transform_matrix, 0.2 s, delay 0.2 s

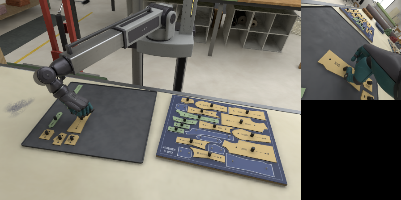R 692 -264 34, 0 0 -100, 0 100 0, 8, tips 17 29 104, 18 67 105, 6 36 86, -9 31 78, -18 32 70. Base. Camera 1341 105 685, -78 -8 -62, -14 99 4
matrix: -1.000 0.004 0.001 0.692 0.004 1.000 0.000 -0.264 -0.001 0.000 -1.000 0.034; gripper: 0.008; thumb: 0.017 0.029 0.104; index: 0.018 0.067 0.105; middle: 0.006 0.036 0.086; ring: -0.009 0.031 0.078; little: -0.018 0.032 0.070
base: 0.000 0.000 0.000

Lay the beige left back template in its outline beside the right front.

matrix: -1.000 -0.012 0.002 0.692 -0.012 1.000 0.000 -0.273 -0.002 0.000 -1.000 0.025; gripper: 0.007; ring: -0.008 0.031 0.077
